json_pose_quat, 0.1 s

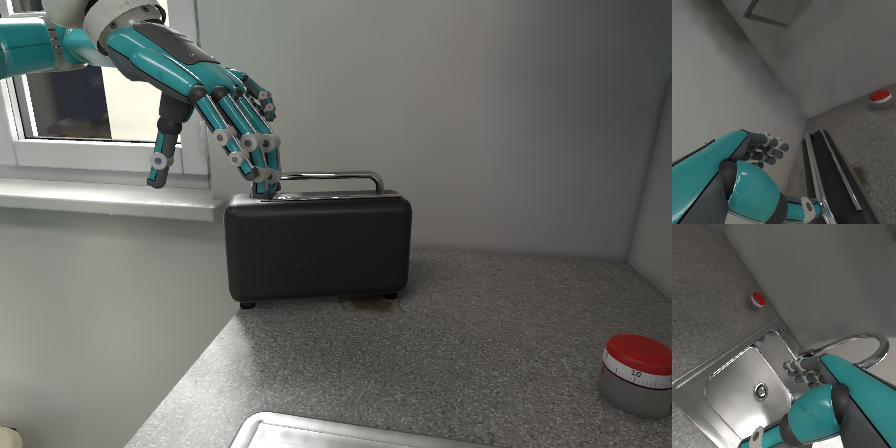R 386 32 244, 0 0 -100, 100 0 0, 63, tips 10 -8 81, 14 69 82, 3 70 83, -8 70 80, -19 69 68. L 297 318 256, 48 -6 -88, -73 -59 -35, 48, tips 10 -2 82, 14 -60 83, 3 -60 83, -8 -61 80, -19 -62 71. Camera 515 -217 300, -18 94 -30, 98 19 1
{"right": {"position": [0.386, 0.032, 0.244], "rotation": [0.000, -0.708, -0.706, 0.001], "gripper": 0.063, "thumb": [0.010, -0.008, 0.081], "index": [0.014, 0.069, 0.082], "middle": [0.003, 0.070, 0.083], "ring": [-0.008, 0.070, 0.080], "little": [-0.019, 0.069, 0.068]}, "left": {"position": [0.297, 0.318, 0.256], "rotation": [0.085, -0.859, 0.447, -0.233], "gripper": 0.048, "thumb": [0.010, -0.002, 0.082], "index": [0.014, -0.060, 0.083], "middle": [0.003, -0.060, 0.083], "ring": [-0.008, -0.061, 0.080], "little": [-0.019, -0.062, 0.071]}}

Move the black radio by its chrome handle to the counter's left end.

{"right": {"rotation": [0.000, -0.708, -0.706, 0.000]}, "left": {"position": [0.305, 0.324, 0.251], "rotation": [0.098, -0.882, 0.373, -0.271], "middle": [0.003, -0.061, 0.083]}}
